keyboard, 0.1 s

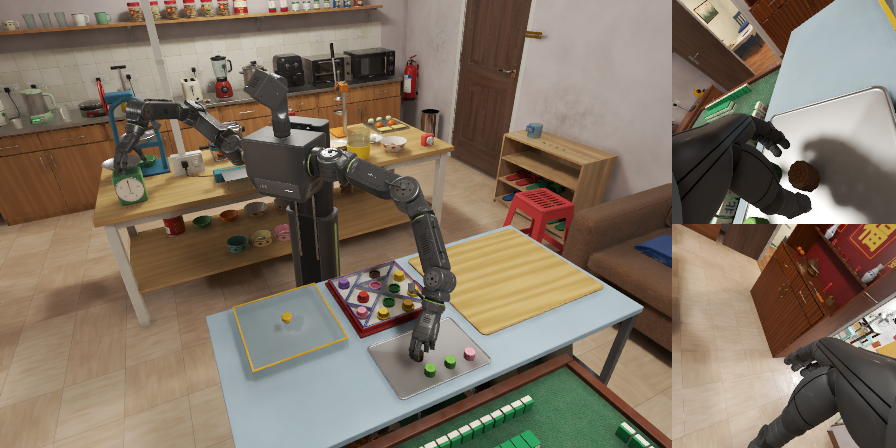R -746 534 1373, 0 100 0, -44 0 -90, 81, tips 13 -10 103, 18 89 104, 3 90 105, -11 90 102, -24 88 86. L 195 888 812, 0 100 0, 49 0 87, 52, tips 12 -7 105, 20 -72 105, 5 -71 105, -8 -34 55, -18 -33 50. Base. Camera 934, -2 50 86, 100 4 0

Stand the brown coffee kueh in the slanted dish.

L> f3 x6 thumb 0 -4 0 index 0 2 0 middle 0 2 0
